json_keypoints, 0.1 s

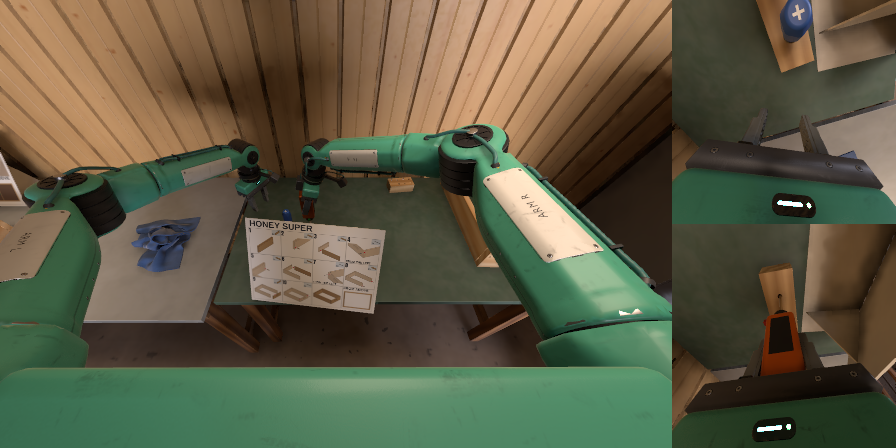R 677 104 1021, 0 25 -97, -100 -2 0, 42. L 726 279 985, 0 1 -100, -86 50 0, 48. Base. Head 0 50. Camera 134 3 1578, 64 0 -77, 0 -100 0
{"right": {"points": [677.8, 73.6, 1137.5, 708.3, 104.6, 1021.5, 646.5, 103.5, 1021.4]}, "left": {"points": [726.2, 278.2, 1105.3, 696.9, 296.2, 985.5, 755.6, 262.1, 985.2]}, "base": [0.0, 0.0, 0.000], "head": [-0.001, 0.873]}

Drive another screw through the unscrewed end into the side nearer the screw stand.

{"right": {"points": [679.3, 71.6, 1176.1, 704.8, 103.4, 1060.3, 652.9, 102.4, 1060.3]}, "left": {"points": [724.5, 276.8, 1105.2, 694.4, 294.7, 985.5, 753.0, 260.6, 984.9]}}
